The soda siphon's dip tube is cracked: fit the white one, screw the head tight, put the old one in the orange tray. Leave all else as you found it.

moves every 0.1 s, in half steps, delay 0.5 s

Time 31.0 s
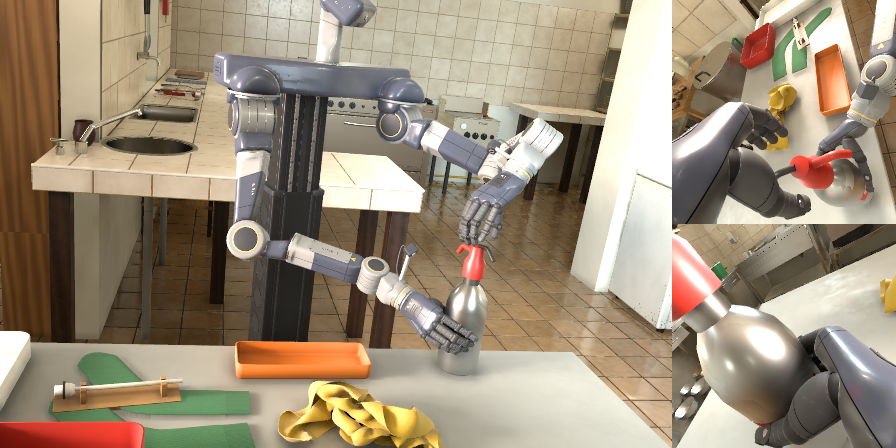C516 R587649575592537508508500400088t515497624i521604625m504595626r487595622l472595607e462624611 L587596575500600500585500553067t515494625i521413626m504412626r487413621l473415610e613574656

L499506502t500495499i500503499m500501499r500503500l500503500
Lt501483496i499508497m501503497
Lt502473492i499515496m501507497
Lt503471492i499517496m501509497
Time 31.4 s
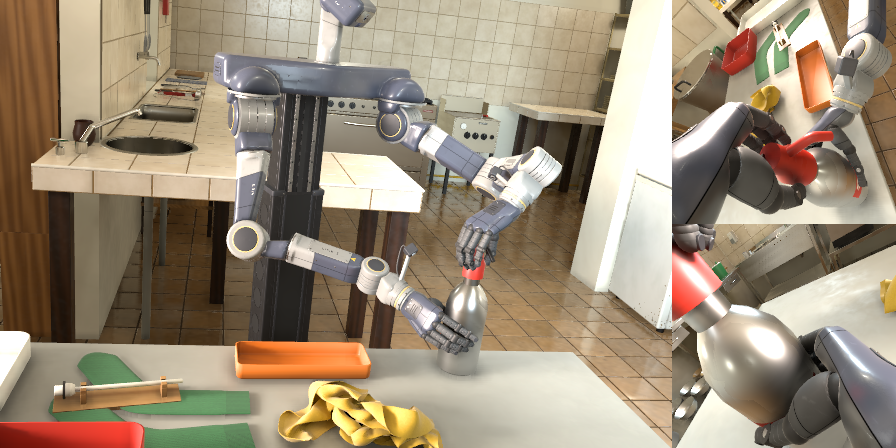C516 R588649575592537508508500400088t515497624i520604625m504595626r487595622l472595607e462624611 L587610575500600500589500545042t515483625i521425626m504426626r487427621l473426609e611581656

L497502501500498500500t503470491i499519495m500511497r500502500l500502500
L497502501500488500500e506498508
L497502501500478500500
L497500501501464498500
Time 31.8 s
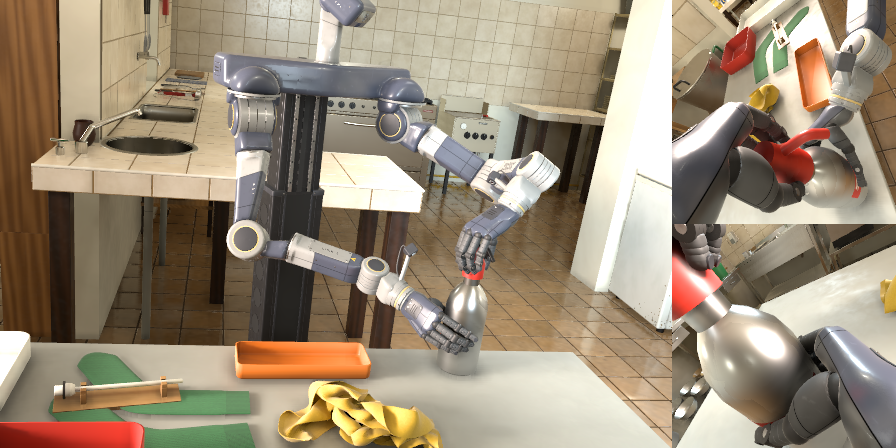C516 R587649575592537508509500400088t515497624i520604625m504596626r487595622l472595607e462624611 L587612575500600500589500545039t515481625i521427626m504428626r487433622l472431610e611582656

L497500501501452498500
Rt502537499m501492499r501496500 L499500502500448500500
L499498502500450500500
L498496499500468500500
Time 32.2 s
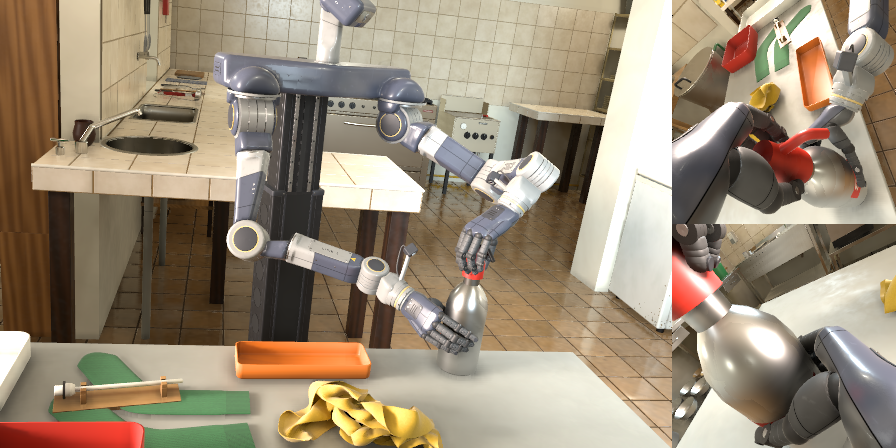C516 R587649575592537508509500400088t515497624i520604625m504596626r487595622l472595607e462624611 L587612575500600500588500548037t515480624i521428625m503428625r487435622l472433610e611582657

L498492499
L497486501t501475493i499517496
L497482501t500480495i499514497m501509498e505488497
Le505488497
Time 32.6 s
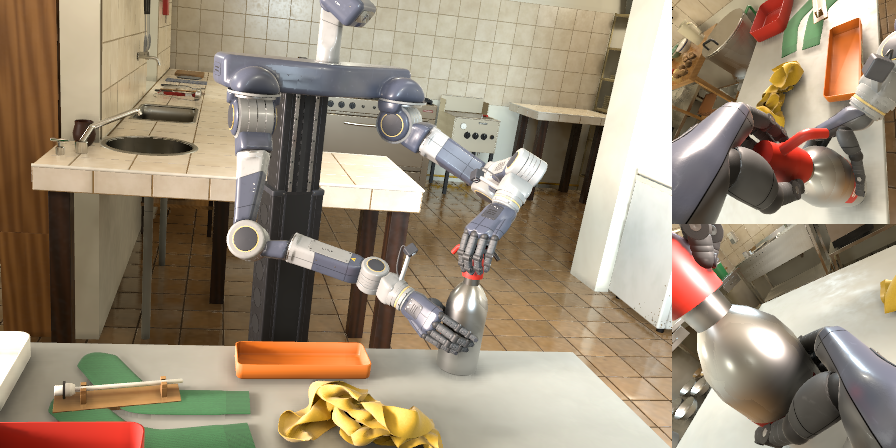C516 R588649575592537508508500400088t515497624i520604625m504596626r487595622l472595607e462624611 L587612575500600500569500573037t515480624i521428625m503428625r488436621l472434610e613586664

L497494501i500514497
Lt501478495i500515497
Lt502475494i500516496m501510497
Rt501528501i500491503m500494500l500499501 L497496501t502471491i499518495m501511496
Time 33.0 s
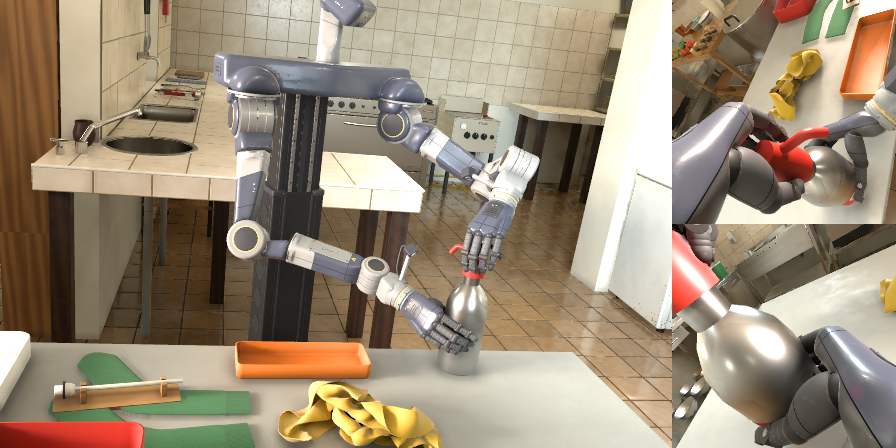C516 R588649575592537508508500400088t515497624i520604625m504596625r488595622l472595607e462624611 L587610575500600500558500582037t516480624i521428625m503428625r488436621l472434610e613586666

R498500499500498500500t500509501i500497501m500498500r500499500l500501500 L497484501
R498500499500496500500t500499500i500501500m500501500r500501500 L499468502
Rt500498500i500502499m500502500r500502500l500502499 L507444504t503471492m500511497
R496498501t500498500m500504500r500504500l500503498 L521430505500498500500
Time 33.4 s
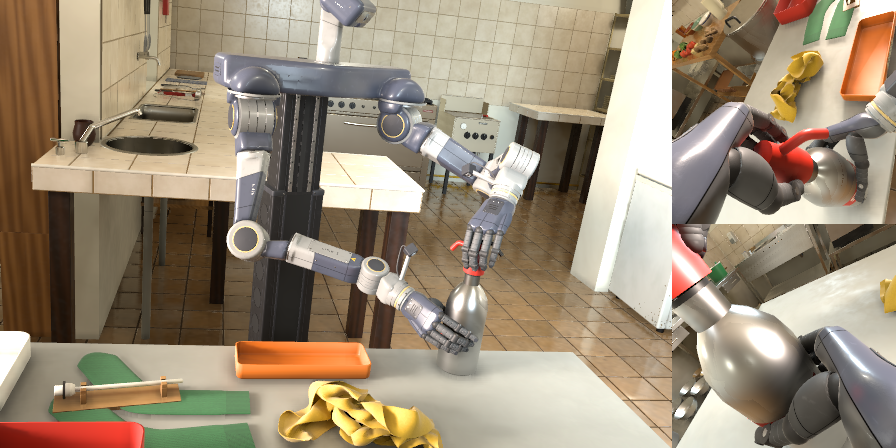C516 R588649575592537508508500400088t515497624i520604625m504596625r488595622l472595607e462624611 L587609575500600500558500582037t515480624i521428626m504428626r488436621l472434610e614585666

R483498501t500498500m500505500r500505500l500505498e489508515 L555450512500496500500
R466498501t500495499m500508500r500510500l500510495 L586478520500494500500
R439490499500502500500t500494499m500507500l500508496 L602494524500492500500e514486528
R420474494499504502500t500496500l499507496 L604502524500492500500e513486525
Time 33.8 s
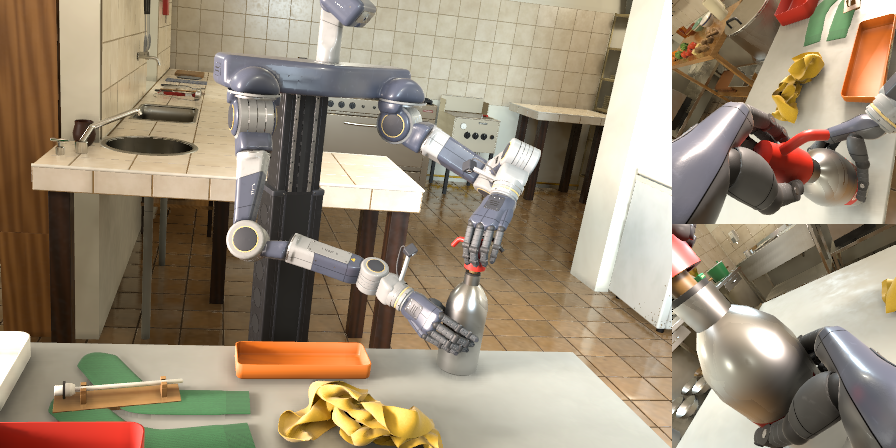C516 R588649574592537509510500400090t515495624i521604625m504596625r488595621l472595607e462624611 L587606575500600500558499582037t515480624i522428625m504428626r488436621l472434610e614583665

R424442494499502504500 L602502524501492498500e509486516
R442416495499498508500l499501499 L601502521501494498500e506486508
R477404499498496518500 L601502521500494500500e506480502
R510398501497494527500 L602504522500492500500e504478499
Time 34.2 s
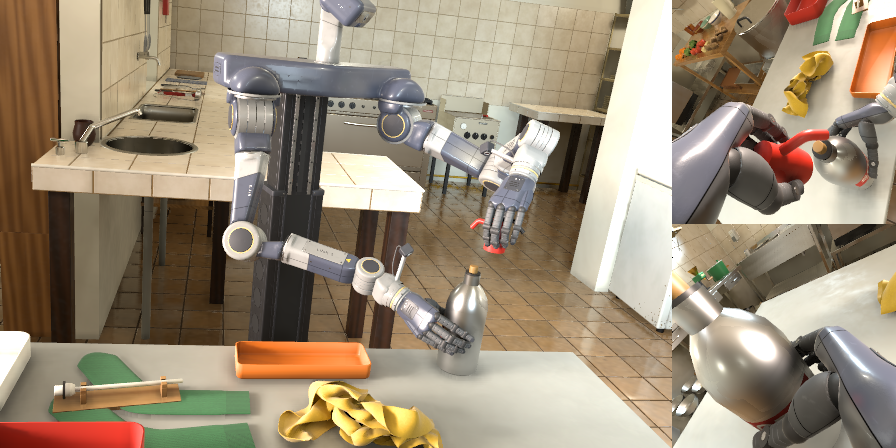C516 R584649574592537509510500401096t515491623i521602625m504602626r488601622l473599605e459626614 L599596577500600500556500583037t515480624i522428625m503428626r488436621l472434610e617578666

R530392506496492530500t500501500 L601502521501492498500e503472492
R532390506496492530500 L590502520501494498500e501468485
R530392506497492528500 L564500517501496498500
R528400505498494525500e570404435 L538498513
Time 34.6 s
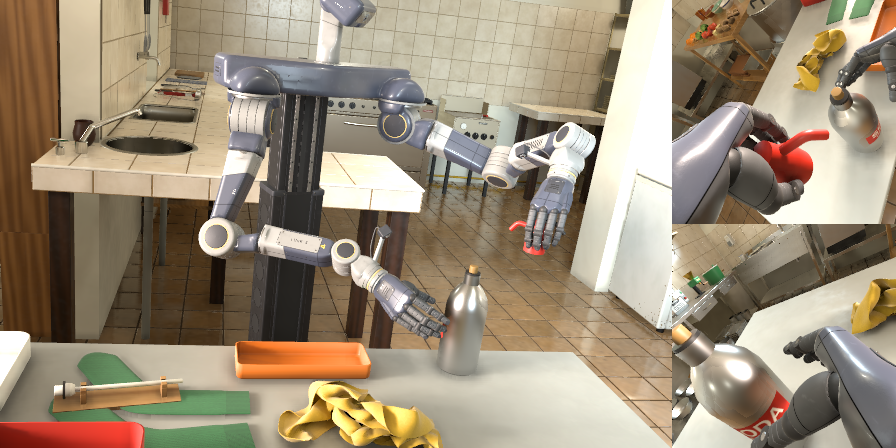C516 R569637573591540507508500400096t515487623i520602625m504606626r488607622l472603603e444624613 L622597582500600500551500586037t515480624i522428625m503429626r488436621l472434610e619575671

R519424506498496518500e554422457 L515496505499498497500
R509452503498496512500
R502478501
R497492501
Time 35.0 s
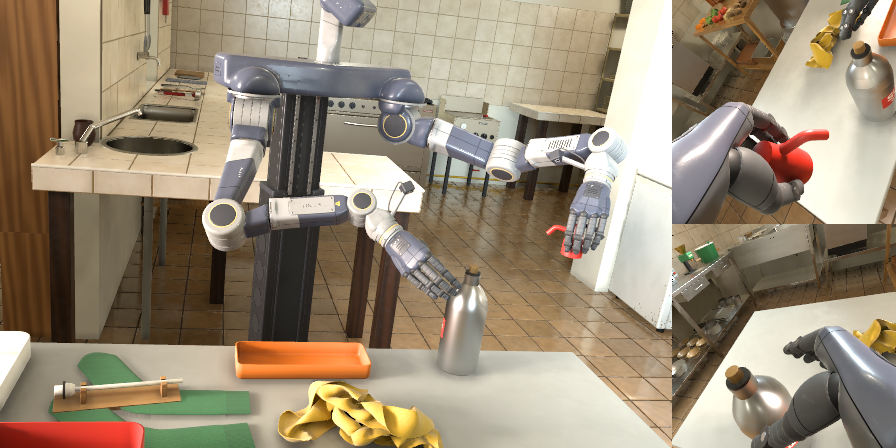C516 R573616573580559510513499401096t515488623i520602625m504606626r488607622l472601604e453605587 L644598587500600501546499589037t515480624i522428625m503429626r488436621l472434610e620569670

hold
hold
hold
hold
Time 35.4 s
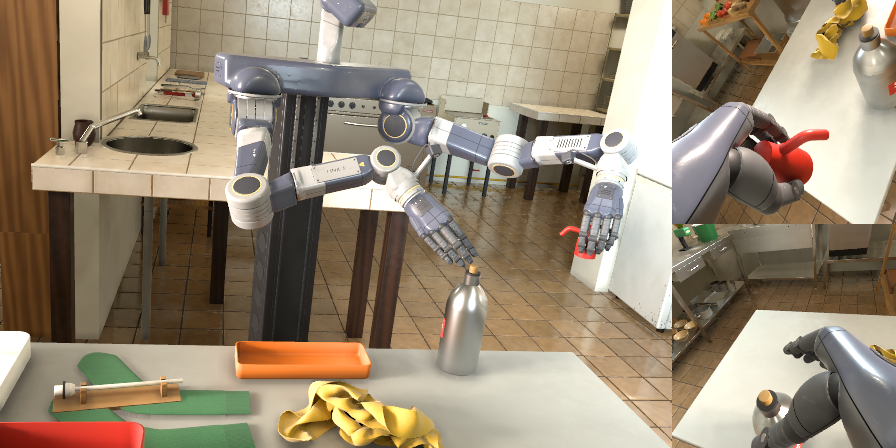C516 R578600574570570512517500401096t515488623i520602625m504606626r488607622l472601604e465589577 L650598588500600500545500589037t515480624i522428625m503429626r488436621l472434610e620567669

Lt504471491
hold
hold
R497498501
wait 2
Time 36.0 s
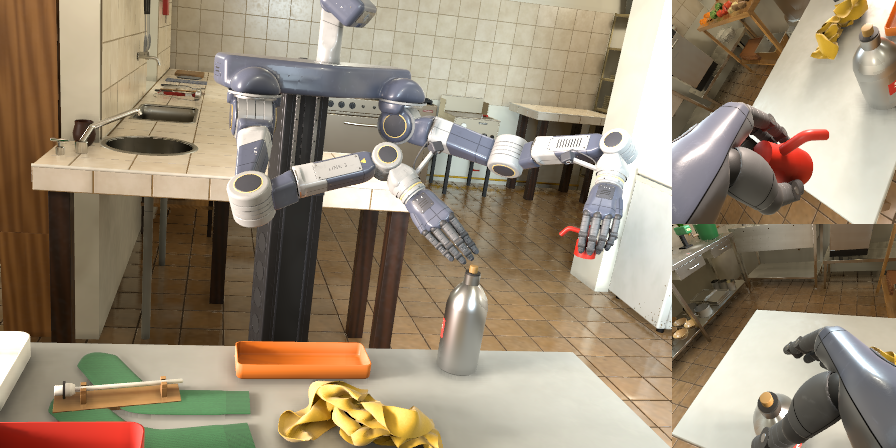C516 R578599574570571512517500401096t515488623i520602625m504606626r488607622l472602604e465588576 L650598588501600500545499589037t515480624i522428625m503429626r488436621l472434610e620567669

hold
hold
hold
hold
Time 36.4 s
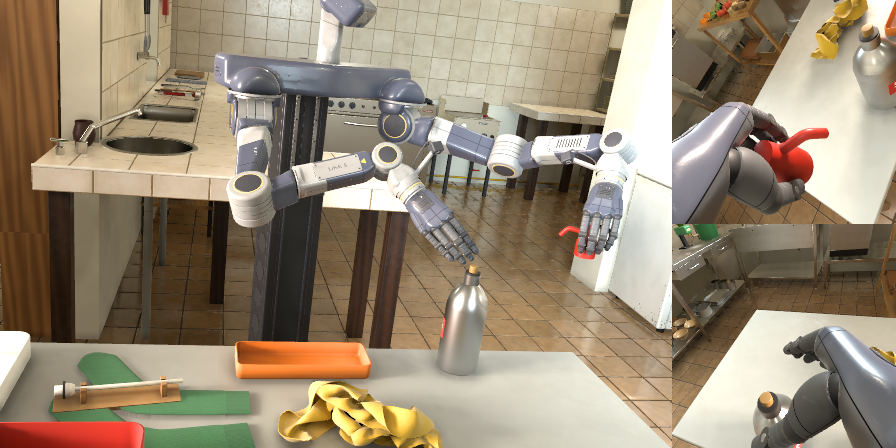C516 R578599574570571512517500401096t515488623i520602625m504606626r488607622l472602604e465588576 L650598588501600500545499589037t516480624i522428625m503429626r488436621l472434610e620567669

Rm500497500
Ri499504498m500476498r500487501l500499500
Ri496504498m500449480r500460494l502475506
Ri495504498m501446460r501438468l506446493
Rm502463457r502448451l507440465
Rm502485471r502474452l504463453 Lt502472492i499519495m501512496
Rm501496489r501494477l501490463
Rm501498493l500501486
Ri500503499m500500495r500500498
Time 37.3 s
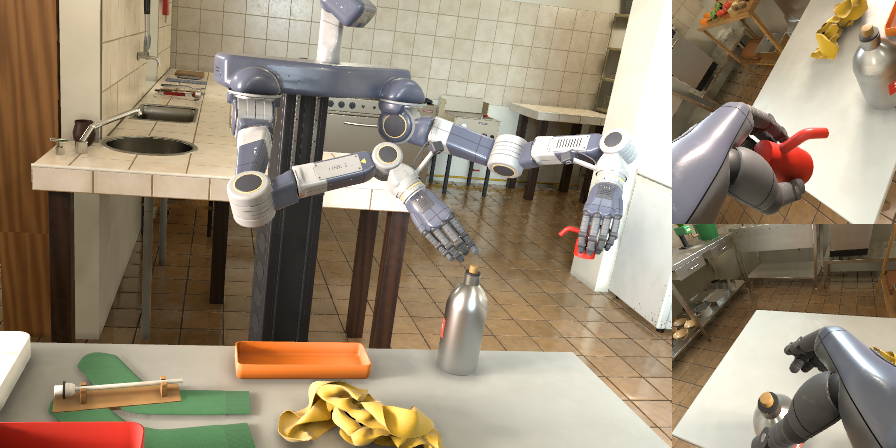C516 R578599574570571512517500401082t515488623i518602625m504568616r488580620l473588609e465588576 L650598588501600500545499589037t516480624i522428625m503429626r488436621l472434610e620567669

Rr500500498l501500498
hold
Rr500500498
R500506500t500514502i500491501r500501498l500500499
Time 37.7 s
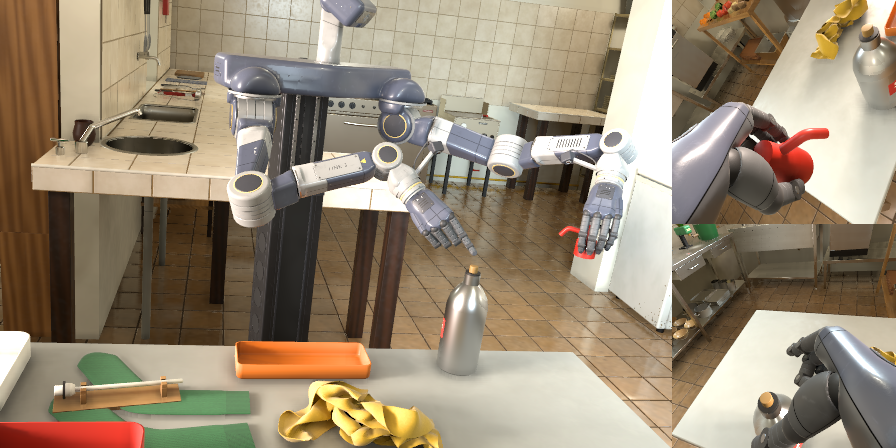C516 R578599574570571512517500401070t515488623i515603625m506544579r490540570l478539563e465588576 L650598588501600500545499589037t516480624i522428625m504429626r488436621l472434610e620567669

R506520500t500518502i500488501
R516538503499500502500i500488500
R526552504t500512500
R530552506t500511500i500492499e521516513
R523538506t500513500i500487500e518508508
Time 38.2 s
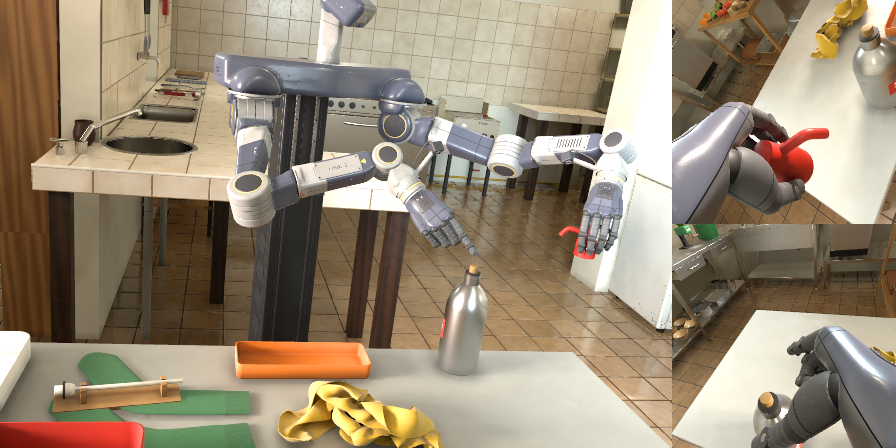C516 R578599574570571512517500401071t515488623i515604624m506544574r490540568l479539560e465588576 L650598588501600500545499589037t516480624i522428625m504429626r488436621l472434610e620567669

R511520504t500511500i500487501
R501508503t500503500
Rt500505499i500493499m500500499r500500499l500500499
Rt500499500i500496500m500499500l500501500
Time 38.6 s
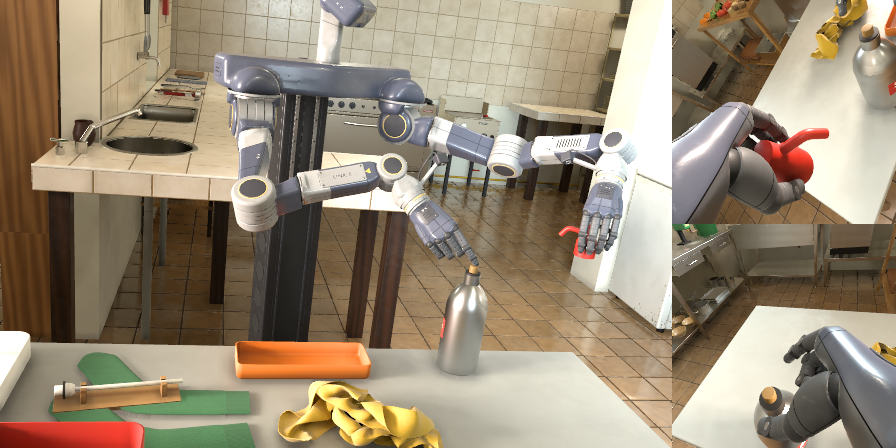C516 R582607574569571512517500401046t515506625i515590625m506544574r490540567l479539560e468592578 L650598588501600500545499589037t516480624i522428625m504429626r488436621l472434610e620567669

R497498501t500501499i500496499m500499500
Rt500507499i500490499m500500497r500500497l500500498
R497496501t500504500i500496500m500501500r500500501l500499500
R497496501t500510500i500490500r500500501 Lt501471492
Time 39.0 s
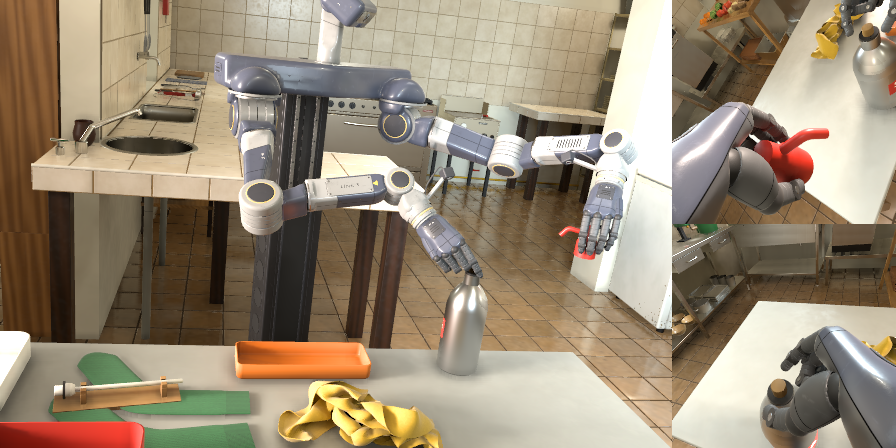C516 R586613575569571512517500401027t515519625i515577626m506544574r490540567l479539560e470593580 L650598588501600500545499589037t516480624i522428625m504429626r488436621l472434610e620567669

Rt499509501i500491501m500500502
Rt499510500i500489500
Rt500509500i500495500l501501500
Rt500500499
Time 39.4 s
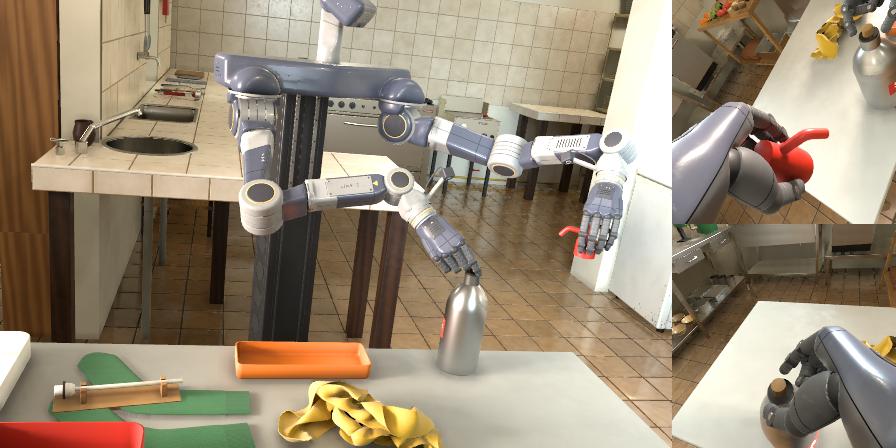C516 R586613575569571512517500401022t515520624i516571625m506543574r490540565l479540559e470593580 L650598588501600500545499589037t516480624i522428625m504429626r488436621l472434610e620567669

Rt501505498i502491497m500500499r500500499l500501499
R497496501t501510496i502486495m500500497r500500497l500500497
R497484503t502514496i503483494
R497466503m500500497r500500497l501501497
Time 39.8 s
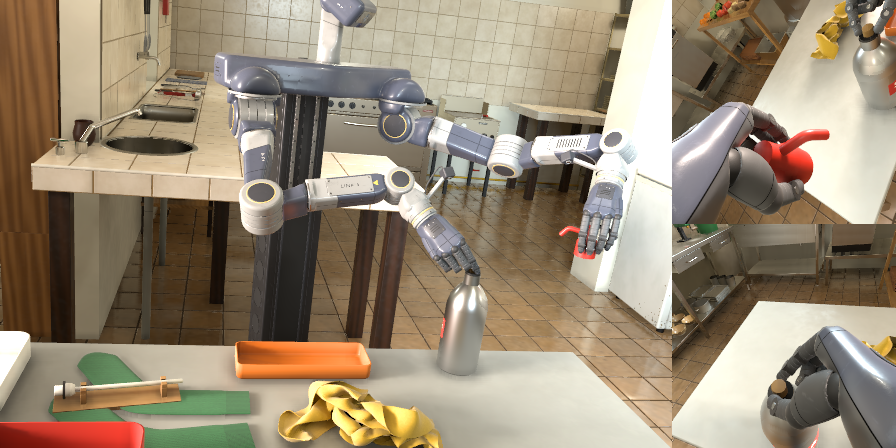C516 R586612575569571512517500401007t515531625i515561626m506544574r490540566l478538560e470593580 L650598588501600500545499589037t515480624i522428625m504429626r488436621l472434610e620567669

R497438503m500500497r500500497l501501498e511470487
R496416501t501514496m500500497l501501498e516454482
R496400501i502486495m500500497r500500497l500500498e521446482
R497394501e523440482
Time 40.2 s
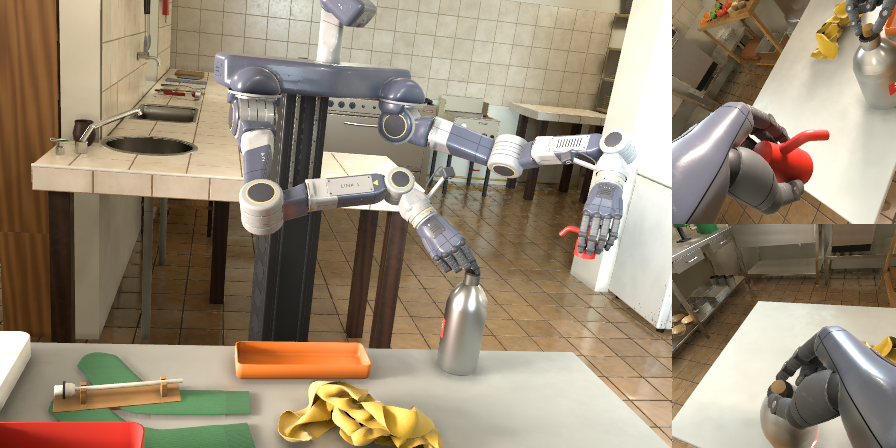C516 R586612575569571512517500401006t515531624i516560626m506544573r490540565l479539558e470593580 L650598588501600500545499589037t515480624i522428625m504429626r488436621l472434610e620567669

R497390501t502515496m500500497r500501497l500500498e522436484
R497390501e525438489
R497390503m500500497r500501497l500501498e525438494
R495394503e526438498
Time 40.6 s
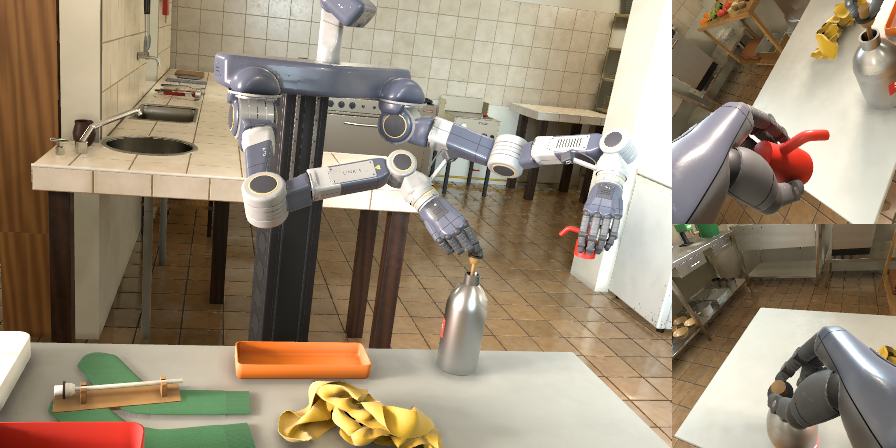C516 R586600575569571512517500401005t515531624i516558626m506544569r490540562l479540555e472587577 L650598588501600500545499589037t515480624i522428625m504429626r488436621l472434610e620567669

R488408498498500506500m500501497r500501498e518436498
R478436497497500514500 Lt504471492
R464496494496500524500
R453552490494500532500
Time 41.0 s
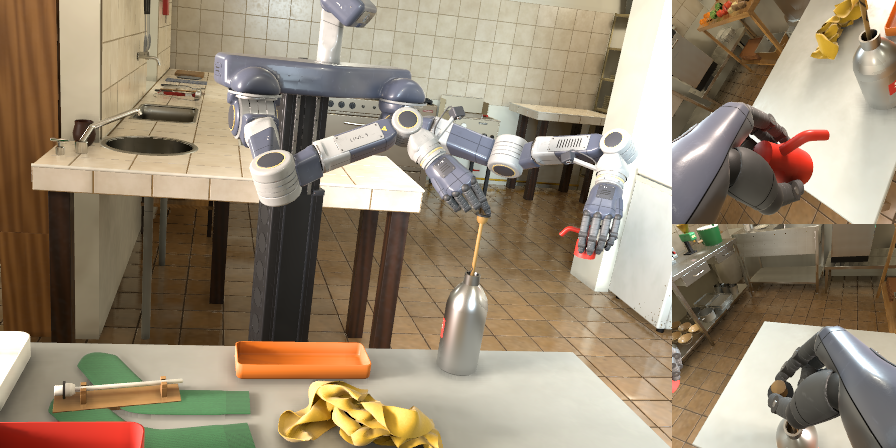C516 R586577575569571512517500401005t515531624i516559626m506544566r490541559l479540553e477574574 L650598588501600500545499589037t515480624i522428625m504429626r488436621l472434610e620567669

R449576489494500536500
R449578489494500536500e483502494
R448578491494500538500e487500496
R450578492494500538500
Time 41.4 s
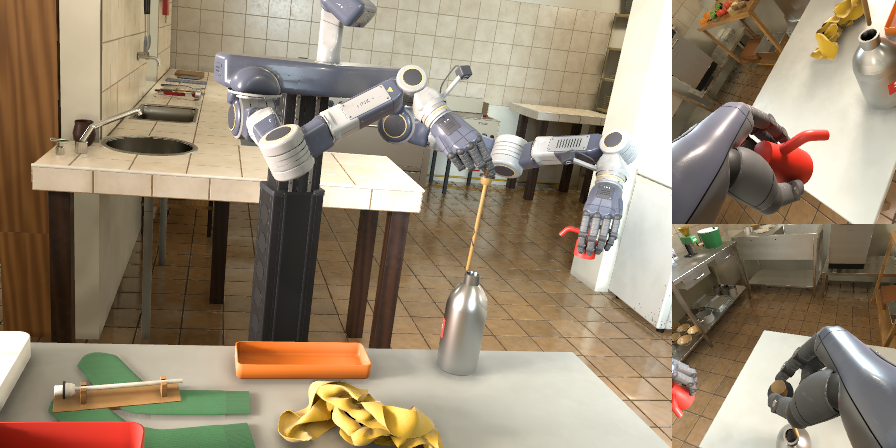C516 R584558574565575511517500401005t515532624i516559626m506545563r490542556l478541552e481560573 L650598588501600500545499589037t515480624i522428625m504429626r488436621l472434610e620567669

R452578492494500538500
R450578492494500538500
R450578492494500536500e496512501
R451578490494500536500e497510501
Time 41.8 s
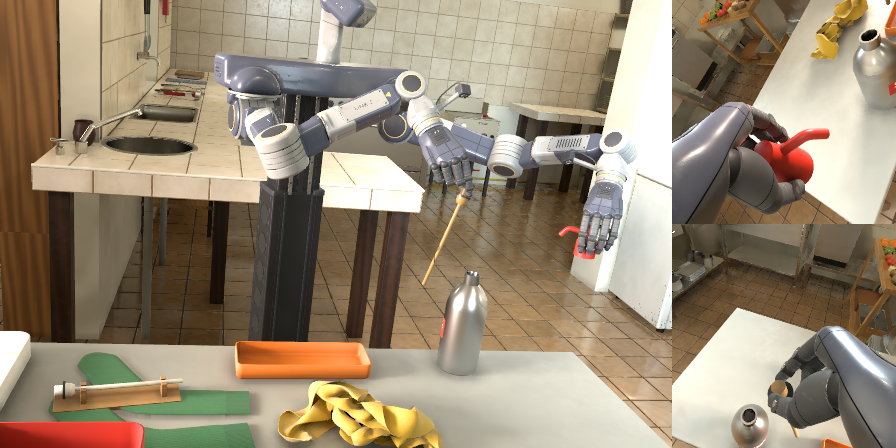C516 R573573572544589508517500401005t515532624i516559626m506545563r490542556l478541552e478560572 L650598588501600500545499589037t516480624i522428625m504429626r488436621l472434610e620567669

R450580492494500538500e503512503
R450582492494500538500e506512502
R450580492494500538500
R451578490492500535500
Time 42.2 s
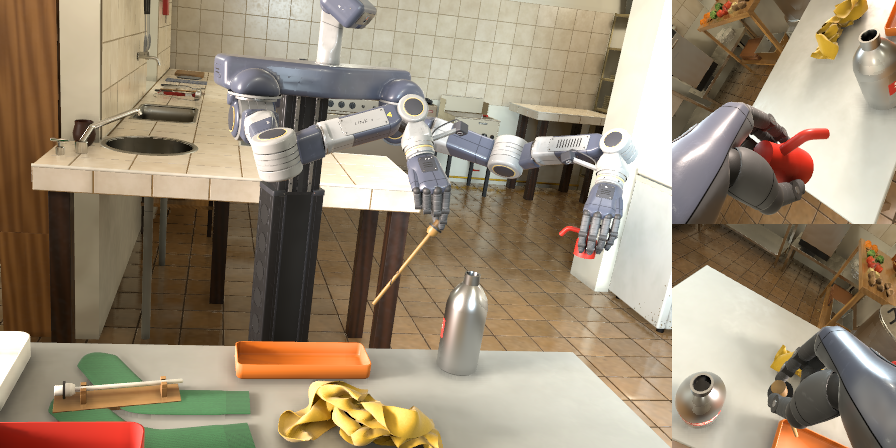C516 R562591570517598503517500401005t515532624i516559626m506545563r490542556l478541552e476563572 L650598588501600500545499589037t516480624i522428625m504429626r488436621l472434610e620567669

R451580490492500535500
R450584492494500538500
R452582492494500538500e517524512
R452580492494500536500t503515495r499501499l500501499e521522513
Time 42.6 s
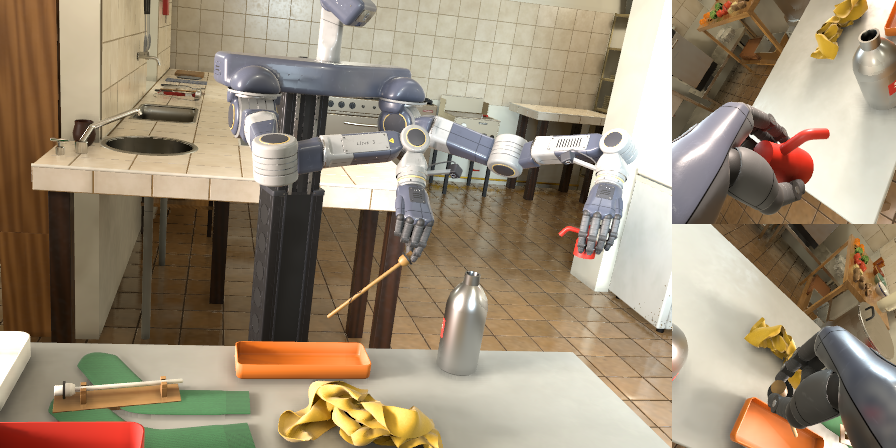C516 R550609567489599498517500401005t515532624i516559626m506545563r490542556l478541552e476565572 L650598588501600500545499589037t516480624i522428625m504429626r488436621l472434610e620567669

R452578492495500534500e518530515
R456572492494500532500e522530516
R468552496494498523500
R480532497497498514500
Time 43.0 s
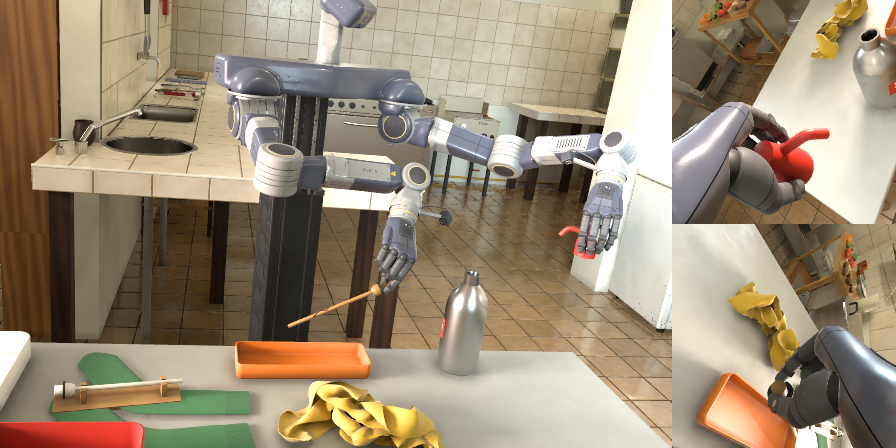C516 R539627565462592493517500401005t515532624i516559626m506545563r490542556l478541552e478571574 L650598588501600500545499589037t516480624i522428625m504429626r488436621l472434610e620567669

R489514501 Lt501471492
hold
hold
hold
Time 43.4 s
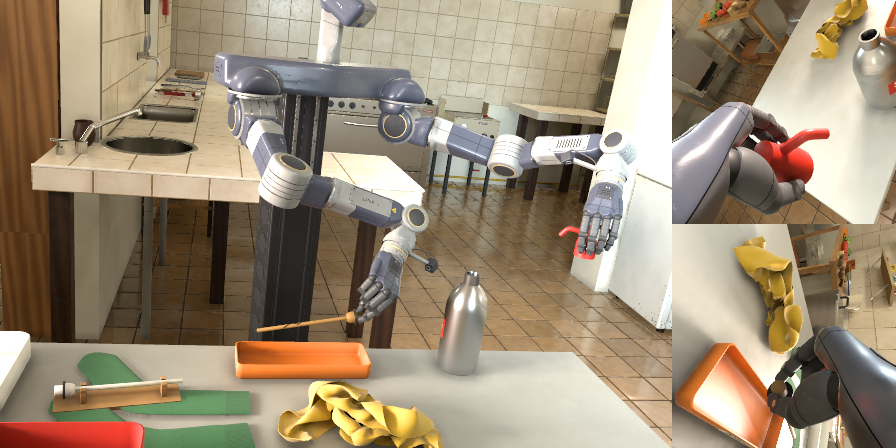C516 R528643562439579489517500401005t516531624i516559626m506545563r490543556l478542551e482577577 L650598588501600500545499589037t516480624i522428625m504429626r488436621l472434610e620567669

R498508499500502500500
R498520499
R497540501
R498556499499500502500
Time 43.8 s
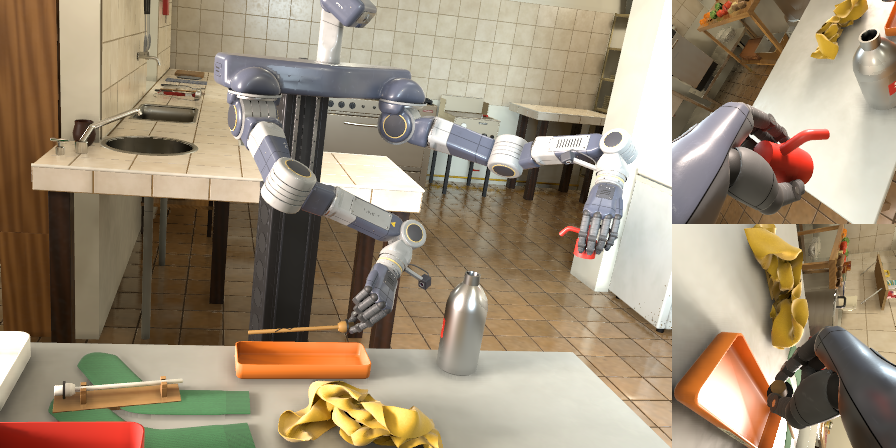C516 R526648562434574488518500402005t516531624i516559626m506545563r490543556l478542551e483579578 L650598588501600500545499589037t515480624i522429625m504429626r488436621l472434610e620567669

R498562499
R497556501
R497542501500500500500e513518517
R496526501e511508510
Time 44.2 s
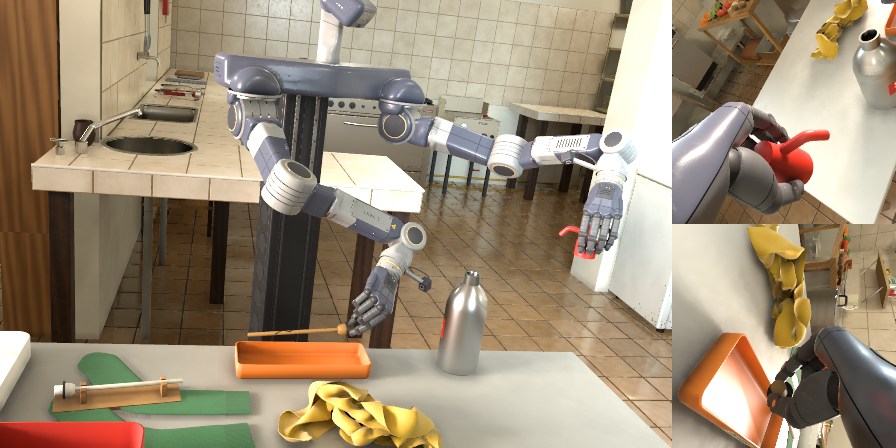C516 R526650562434574489517500401005t516531624i516559626m506545563r490543556l478542551e484581579 L650598588501600500545499589037t515480624i522429625m504429626r488436621l472434610e620567669

R497512501
R497502501 Lt503471492
hold
hold
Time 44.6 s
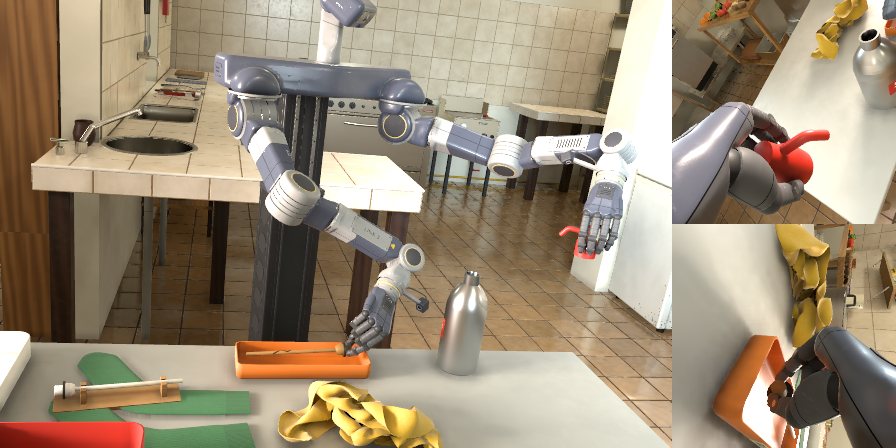C516 R526662561433573489517500401005t516531624i516559626m506545563r490543556l478542551e486588583 L650598588501600500545499589037t515480624i522429625m504429626r488436621l472434610e620567669

R497498501500498500500t501508498i501493498
R497498501500496500500t501500500i500499500
Rt500498500i500501500
R497498501t500497500i500503500
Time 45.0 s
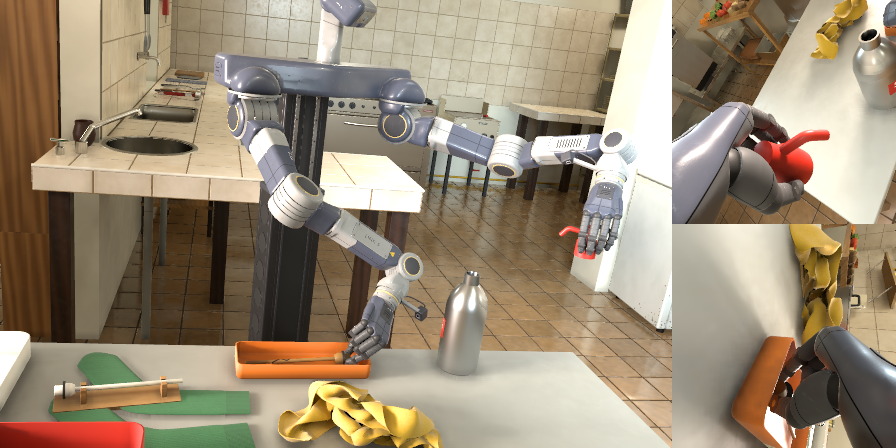C516 R526666561433573489517500401005t516531624i516559626m506545563r490543556l478542551e487589584 L650598588501600500545499589037t515480624i522429625m504429626r488436621l472434610e620567669

R503488503500502500500t500497500i500504500
R509474503t499493500i499510500m500500502r500499502l500499501
R514452503500502500500t499489500i499513500m500497504r500498506l501497503
R514432503t500492500m500500505r500499504l501498506
R503414499501502498500t500495500m500500506r501497504l501499504e495454477
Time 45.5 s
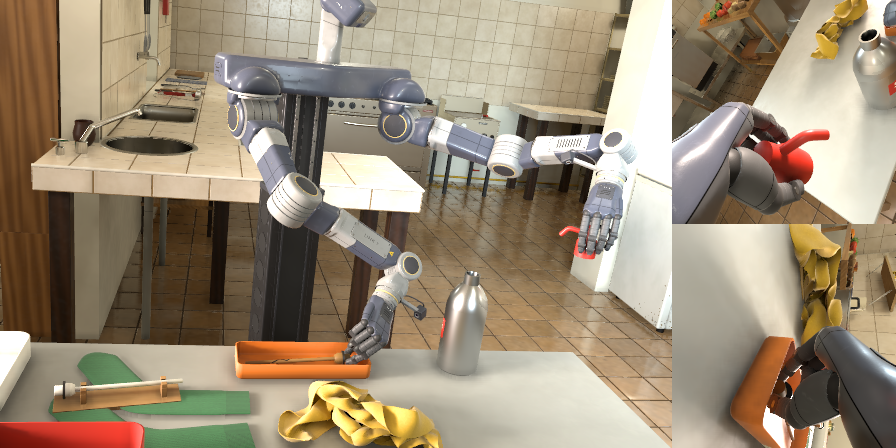C516 R526666561433573488519500402008t516530625i516560626m506545563r490543556l478542551e487589584 L650598588501600500545499589037t515480624i522429625m504429626r488436621l472434610e620567669

R484406490501502496500t500499500m500500506r500499505l500500502
R454414480501500492500m500500506l500500502
R427428471503498491500m500500504
R413438464503498491500r500500502e396460463 L493496502500500500500
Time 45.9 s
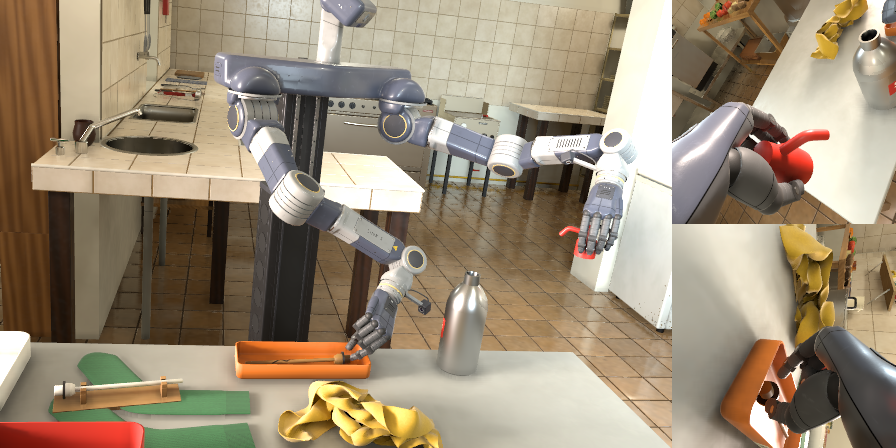C516 R528660562433573488518500402018t515523625i516569626m506544564r490542558l478541552e488586583 L650598588501600500545499589037t515480624i522429625m504429626r488436621l472434610e620567669

R411442464503498491500r500500501l500500502e393456473
R410446466503498491500e387458483
R408450465501498490500l501500501e384460495 Lt504471492i498518495
R405454462502498488500l501500501e379464508
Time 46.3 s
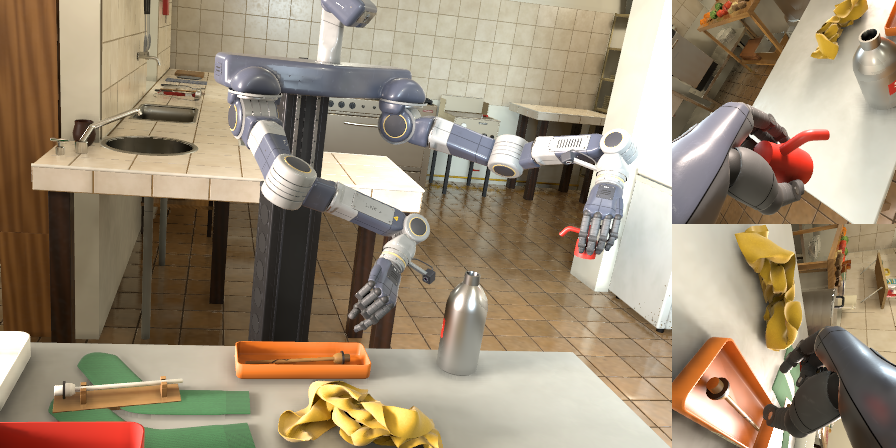C516 R525642560436576489517500402025t515519624i515575626m506543572r490540564l478540556e480576576 L650598588500600500545499589037t515480624i522429625m504429626r488436621l472434610e620567669

R403460461504498489500e377466520
R401466461504498489500l500499501e377468533
R400472460502498488500e382474545 L497498501
R400478460502498488500e389482555
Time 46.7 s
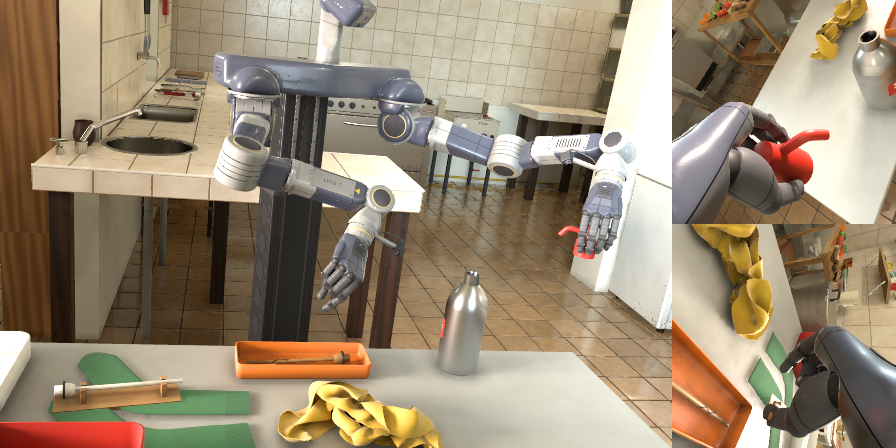C516 R507629552442581489519501402026t515519624i515575626m506544574r490540566l478540559e456567569 L649598588500600500545499589037t515480624i522429625m504429626r488436621l472434610e620567669

R399484462504498487500e394490566
R398492459503498486500e406494572
R398500459502498488500e416500573 Lt501471492
R398506459502496488500e432504572
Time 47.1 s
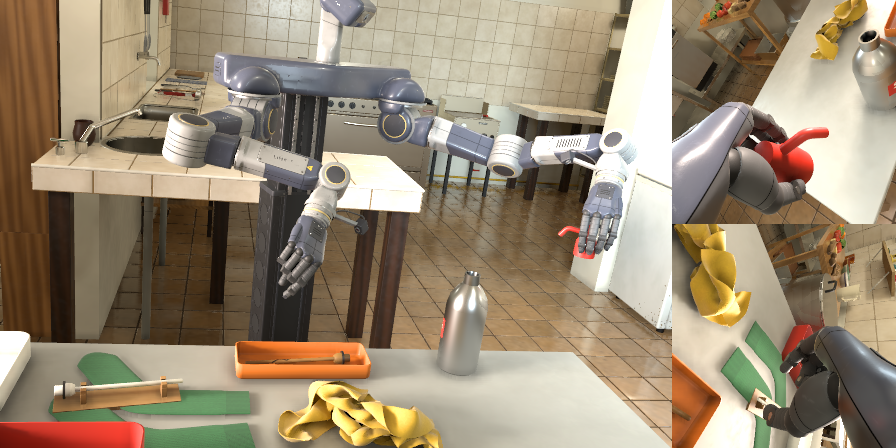C516 R486621543450586490521501402026t515519625i515575626m506544574r490540566l479539559e429559573 L649598588500600500545499589037t517481624i520428625m504429626r488436621l472434610e620567669

R400512460503496486500e444506568
R399518462503498486500e456514561
R401524461502498488500e466516552
R403530461502498488500e475520542
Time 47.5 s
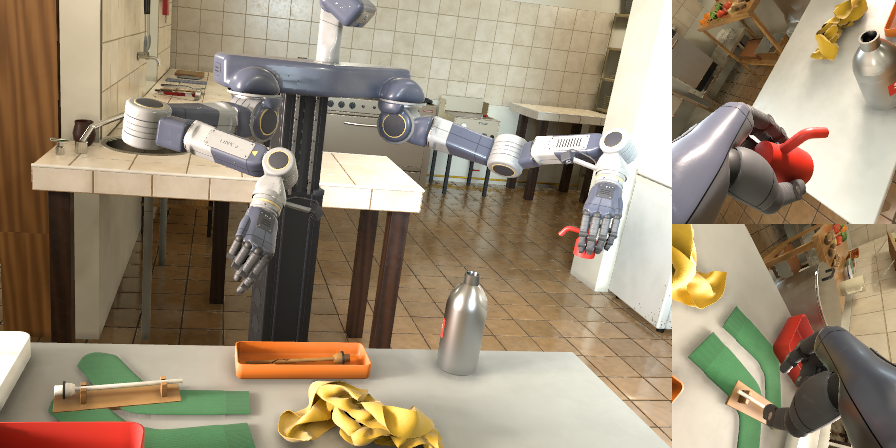C516 R465618534458591492523502403026t515519625i515575626m506544574r490540566l478539560e405556588 L649598588500600500545499589037t517481624i520428625m504429626r488436621l472434610e620567669

R405536462502498488500e483522532
R407538463502498488500e490526522
R408544465502498488500e499536510
R410548466502496488500e503538503 Lt500471492i500518495
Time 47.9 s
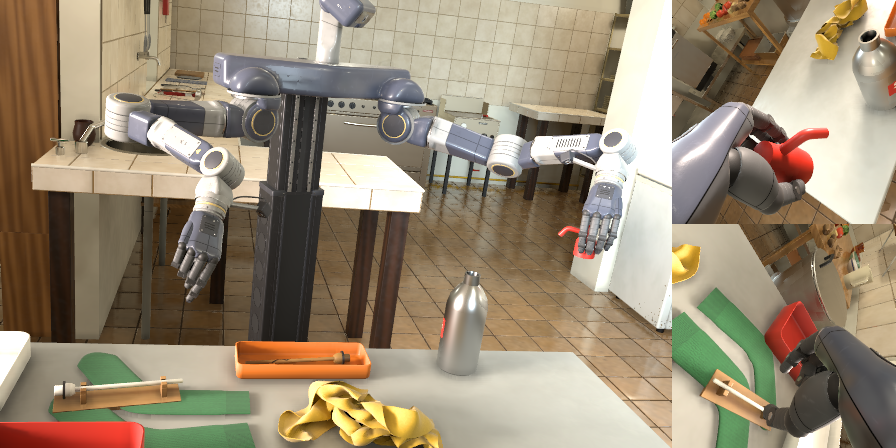C516 R443620524467594493526502403026t515519625i515575626m506544574r490540566l478539560e392558603 L649598588500600501545499589037t516481624i520428625m504429626r488436621l472434610e620567669

R412552466501496490500e511546493
R418552466501498492500e519554487
R425550471501498492500e525550477
R445540482500498494500
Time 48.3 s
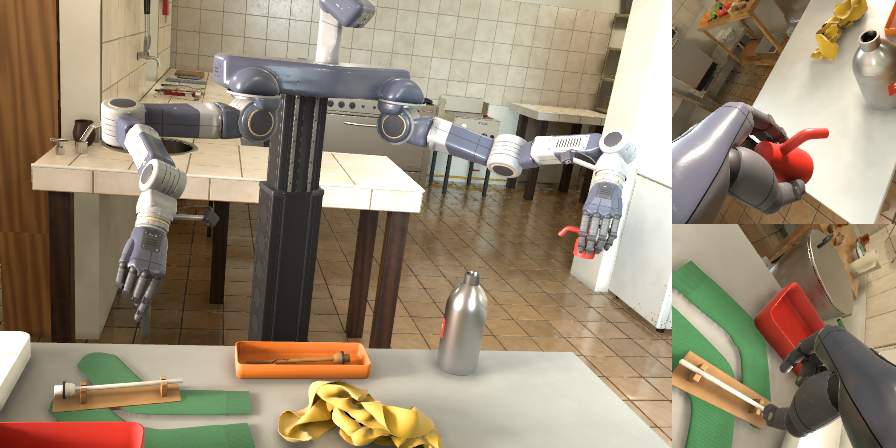C516 R423628516476597495527502404026t515519625i515575626m506544574r490540566l478539560e388562610 L649598588500600500545499589037t516481624i520428625m504429626r488436621l472434610e620567669

R467524491499498496500
R486510497
R496502501
hold
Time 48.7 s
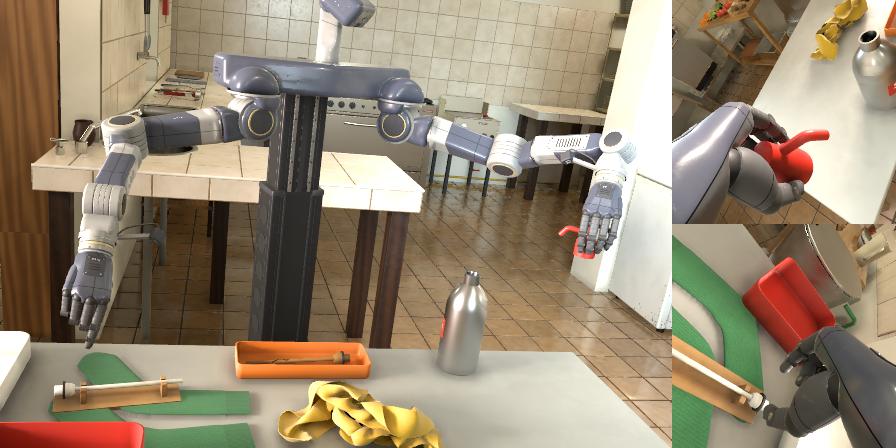C516 R404640507485599496529501404026t515519625i515575626m506544574r490540566l478539560e390572609 L649598588500600500545499589037t515481624i521429625m504429626r488436621l472434610e620567669

hold
hold
hold
R501496503
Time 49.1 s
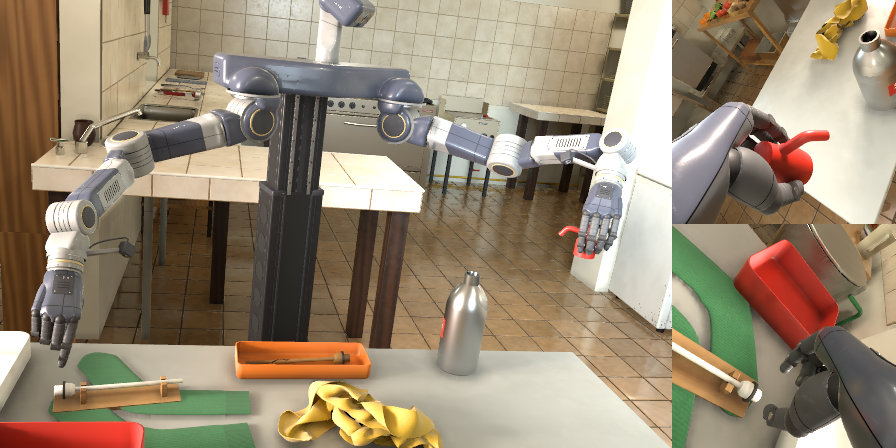C516 R396646504489599497530500405026t515519625i515575626m506544574r490540566l478539560e394579606 L649598588500600501545499589037t514481624i521429625m504429626r488436621l472434610e620567669

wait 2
R501498503
Lt503471492
hold
R499504502t500502500i500498500
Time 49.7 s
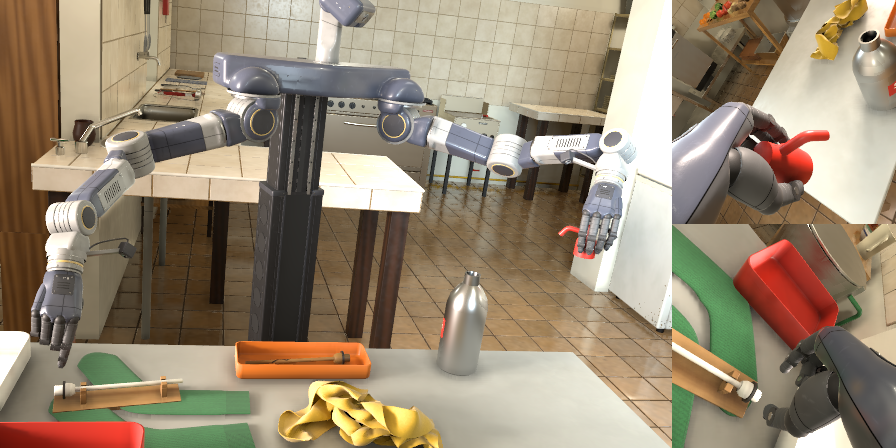C516 R396646504489599496530500405026t515519625i515575626m506544574r490540566l478539560e394578606 L649598588500600501545499589037t514481624i521429625m504429626r488436621l472434610e620567669

R499512502
R500528500500498500500
R498546499499496502500
R496556499499496502500
R496552499
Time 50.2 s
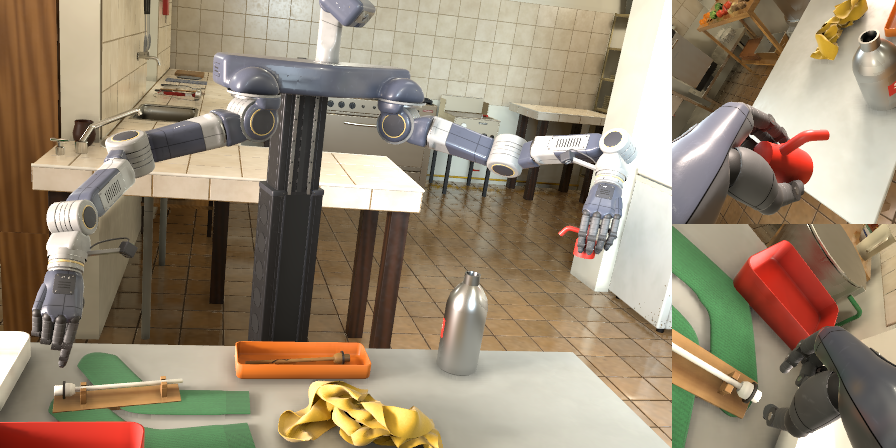C516 R397646504489599496530500405026t515519625i515575626m506544574r490540566l478539560e394578606 L649598588500600501545499589037t515481624i521429625m504429626r488436621l472434610e620567669

R496540499
R497528501
R499516504
R499506504500500500500
